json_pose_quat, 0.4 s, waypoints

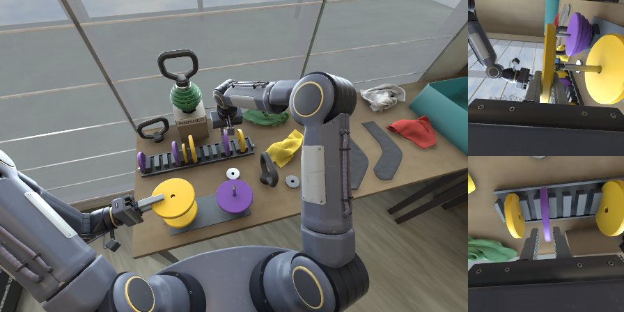R 611 -70 166, 24 2 -97, -8 100 0, 22. L 345 174 172, 27 -96 -3, -1 3 -100, 14. Base. Camera 47 -10 757, 59 -10 -80, -16 -99 0
{"right": {"position": [0.611, -0.070, 0.166], "rotation": [0.119, -0.042, 0.992, 0.005], "gripper": 0.022}, "left": {"position": [0.345, 0.174, 0.172], "rotation": [0.094, -0.095, 0.711, -0.690], "gripper": 0.014}, "base": [0.000, 0.000, 0.000]}

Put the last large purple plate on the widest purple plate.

{"right": {"position": [0.624, -0.068, 0.115], "rotation": [0.123, -0.047, 0.991, 0.006]}, "left": {"position": [0.344, 0.172, 0.159], "rotation": [0.093, -0.095, 0.702, -0.699], "gripper": 0.000}}
